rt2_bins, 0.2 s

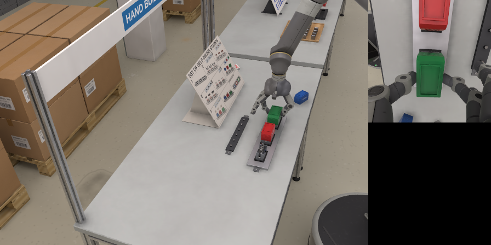R 436 -323 939, 1 -1 -100, 78 -62 1, 44, tips 0 -35 175, 30 95 176, 0 32 177, -30 95 176. Base. Camera 1157 1015 2028, -17 -78 -60, -96 27 -7

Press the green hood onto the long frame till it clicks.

0 128 128 128 128 128 128 177 128 123 129 128 128 128 128 135 129 128 128 128 128 128 128
